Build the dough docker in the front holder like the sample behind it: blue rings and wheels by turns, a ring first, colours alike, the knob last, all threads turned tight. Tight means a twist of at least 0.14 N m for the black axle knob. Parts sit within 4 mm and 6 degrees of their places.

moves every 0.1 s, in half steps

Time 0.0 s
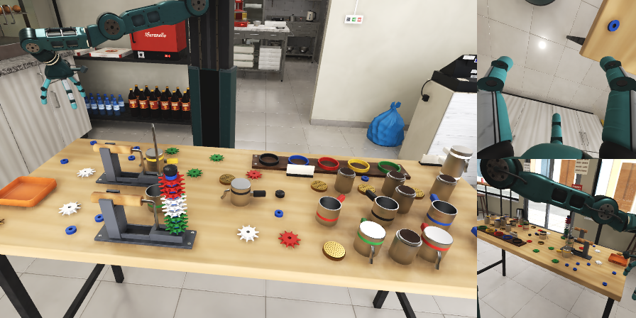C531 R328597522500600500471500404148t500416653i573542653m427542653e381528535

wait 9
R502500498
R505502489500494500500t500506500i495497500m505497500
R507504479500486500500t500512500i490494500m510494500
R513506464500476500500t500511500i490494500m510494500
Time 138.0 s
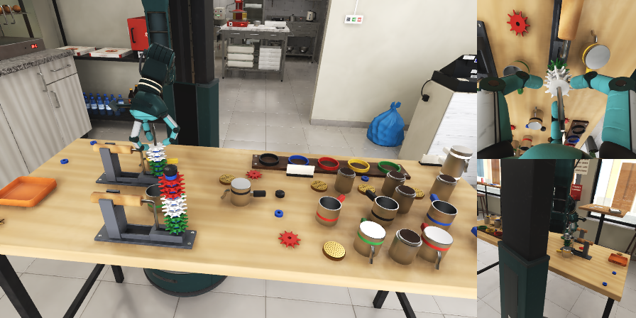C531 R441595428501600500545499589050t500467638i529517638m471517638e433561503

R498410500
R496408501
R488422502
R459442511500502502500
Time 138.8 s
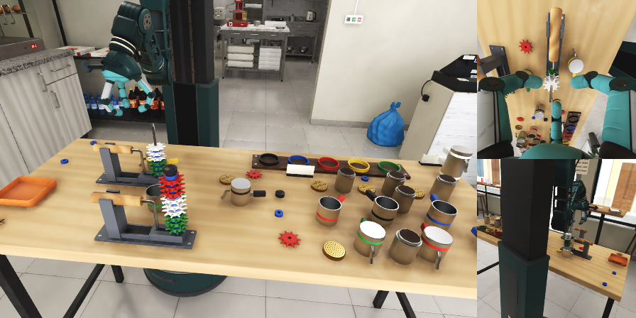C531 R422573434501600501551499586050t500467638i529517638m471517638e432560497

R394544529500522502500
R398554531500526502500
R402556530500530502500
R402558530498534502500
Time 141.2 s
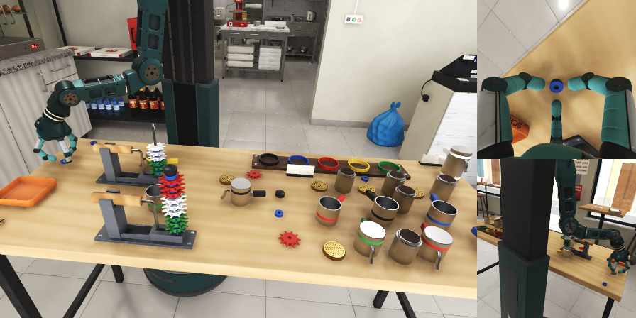C531 R351629457500600500595500531040t500471637i524514637m475514637e421560499

R500518500t500501500
R500508500t500502500
R500504500
hold
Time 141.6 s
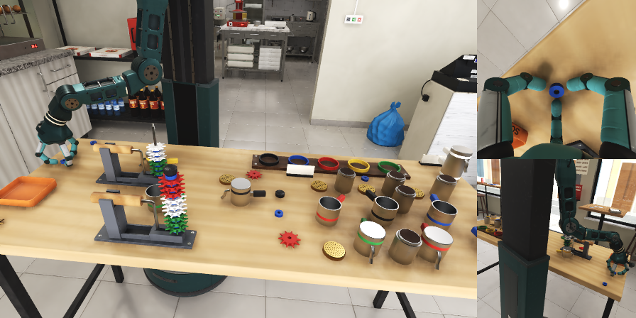C531 R351631456499600500595501531037t500473636i523513636m476514636e420560499

Rt500502499i496498499m504498499
Rt500504498i494496497m506496497
Rt500505498i493496497m507496497
R500500500500500498500t500504498i494497497m506497497
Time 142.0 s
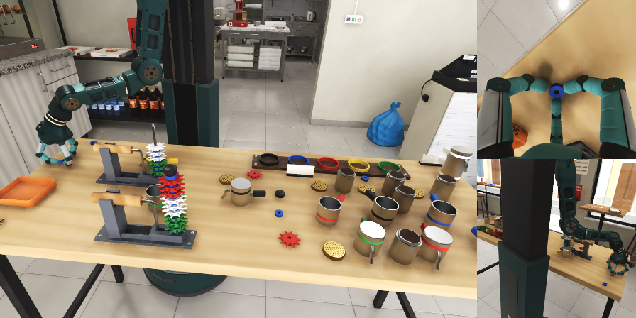C531 R351632456500600500595500531026t500477635i517510634m482510634e420560499

Rt500503499i496498499m504498499
Rt500501502i500500503m500500503
Rt500502503i499500504m501500504
Rt500503502i503502503m497502503
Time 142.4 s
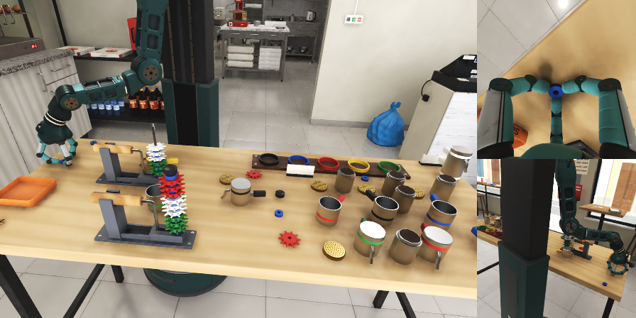C531 R351631457500600500595500531022t500480636i516509636m484509636e420560499

Rt500504501
Rt500500499i499499499m502499499
Rt500501499i495497498m505497498
Rt500503497i492495496m508495496
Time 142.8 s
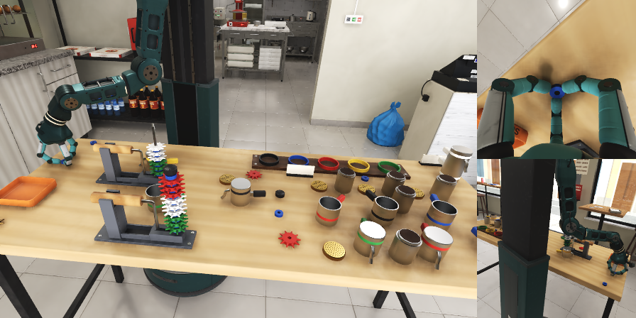C531 R351632457500600500595500531020t500481636i516509636m484509636e420560499

Ri492496496m507496496
hold
hold
R500484500
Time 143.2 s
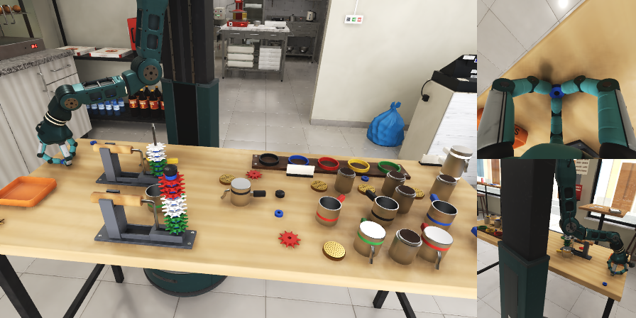C531 R351631457500600500595500531018t500483635i515509636m484509636e420560499

R504466499500498500500
R521440494500496500500m507496496
R543422490500492500500t500502499
R565414486500488500500
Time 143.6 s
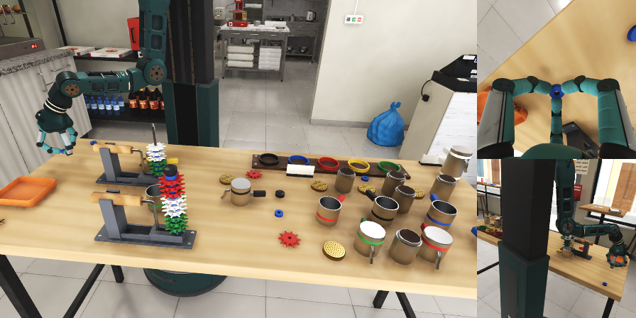C531 R356618455500600500594500534018t500482635i515509636m485509636e424560501

R580418482500486500500
R590422480500486500500
R593426477502484500500
R595430477502480498500
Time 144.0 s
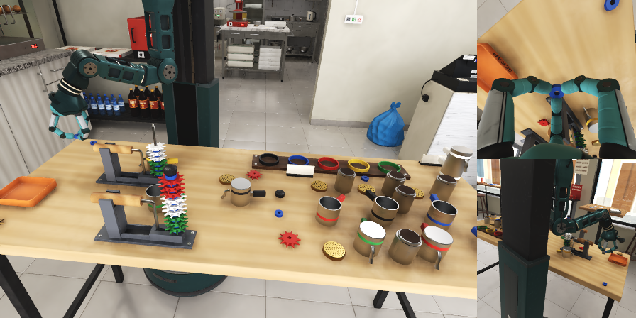C531 R374602451499600500590501545018t500482635i515509636m485509636e432561507

R595434477502478498500
R598436478500478498500
R600436478500476498500
R601438476500474498500
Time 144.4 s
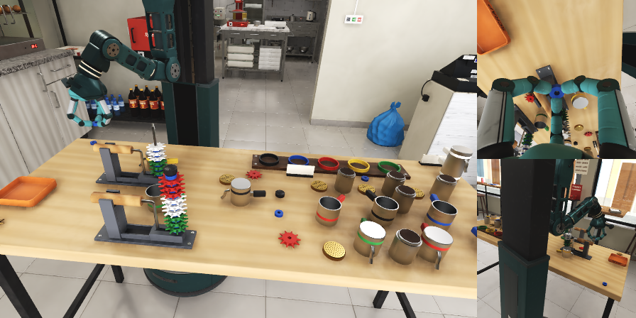C531 R394589447499600500581501559018t500482635i515509636m485509636e434561511

R601442472502470498500
R601448465502468498500
R604452459500466498500
R608458456500464498500
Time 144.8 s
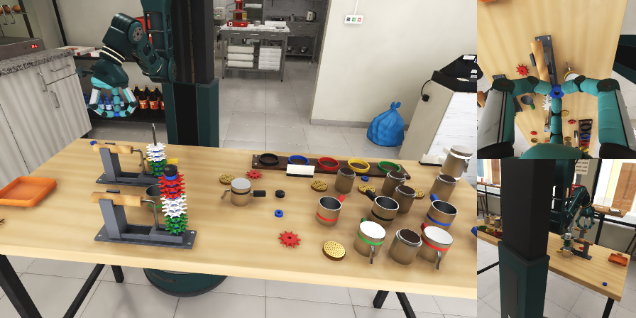C531 R415578440499600500566501575018t500482635i515509636m485509636e432561507

R608464454500462498500
R606472457502460498500
R600478460502462498500t500502500
R582486469500470498500
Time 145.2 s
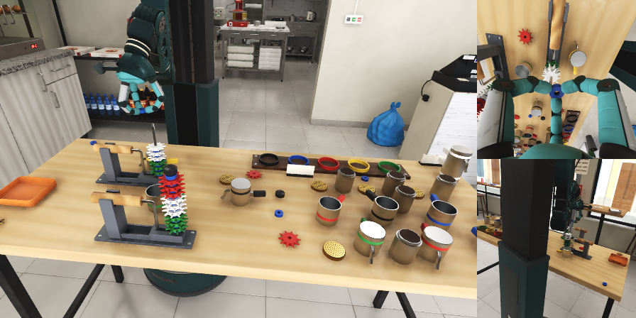C531 R436573432499600500543500590019t500482635i515509636m485509636e434560496

R557494478500480498500
R528498489500490498500t500502499
R509498496500496498500
hold
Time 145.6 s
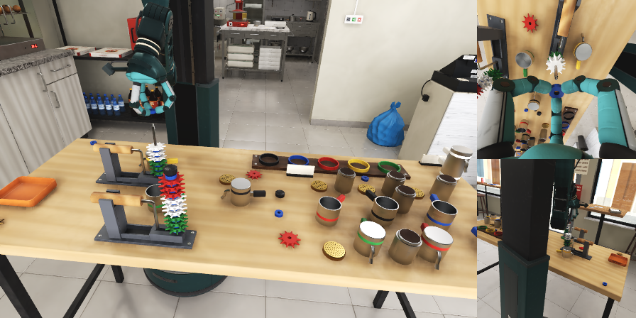C531 R442572430500600500537500593019t500482636i515509636m485509636e436560493

hold
R498518498500500498500
R497536496
R498540498
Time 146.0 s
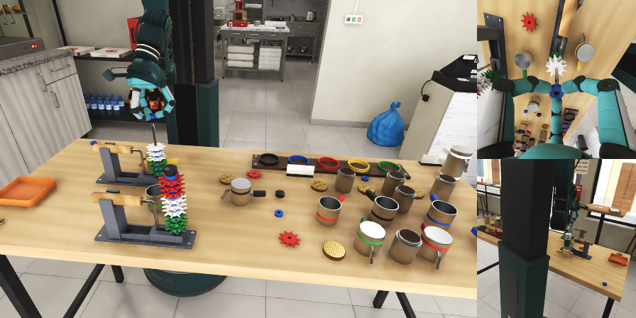C531 R441577429500600500537500593019t500482636i515509636m485509636e435560496

R498534500
R498530500
R498530500
R500538500500500500500
